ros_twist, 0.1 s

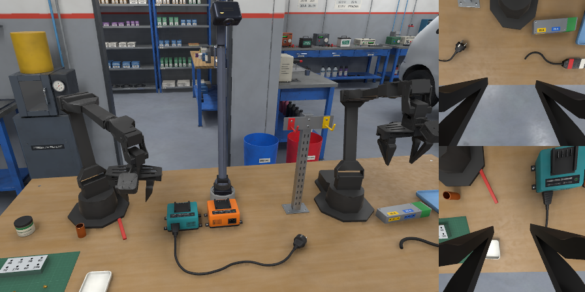R 258 -268 186, -8 -7 -99, -5 100 -7, 50. L 301 472 321, 0 5 -100, -5 100 5, 66. Camera 1010 -51 695, -91 3 -41, 4 100 0

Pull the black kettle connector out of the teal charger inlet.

right_twist: {linear: {x: -0.040, y: 0.182, z: -0.129}, angular: {x: 0.01, y: 0.09, z: 0.07}}
right_gripper: {position: 0.050}
left_twist: {linear: {x: 0.000, y: 0.000, z: 0.000}, angular: {x: 0.00, y: 0.00, z: 0.00}}
left_gripper: {position: 0.066}
